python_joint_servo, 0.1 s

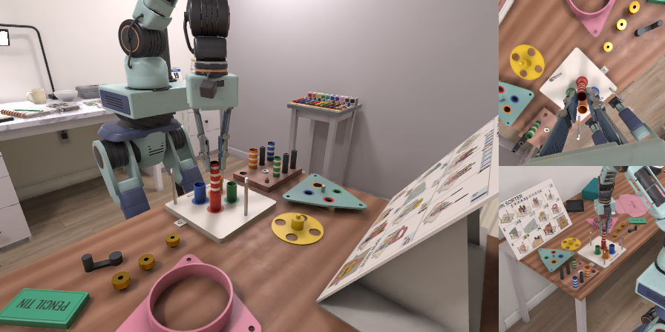R joints -15 38 -39 110 34 44 -12, 477 -121 919, 0 0 -100, -51 -86 0, 21. Torso joints 389. Base. Camera 895 -495 1153, -59 70 -40, 76 65 2
arm.servo_j([-0.267, 0.664, -0.673, 1.917, 0.587, 0.762, -0.201])
arm.gripper.move(0.021)
torso.move(0.389)
base.move(0.000, 0.000, 0.000)

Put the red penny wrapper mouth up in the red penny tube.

arm.servo_j([-0.232, 0.656, -0.631, 1.916, 0.558, 0.754, -0.319])
arm.gripper.move(0.019)
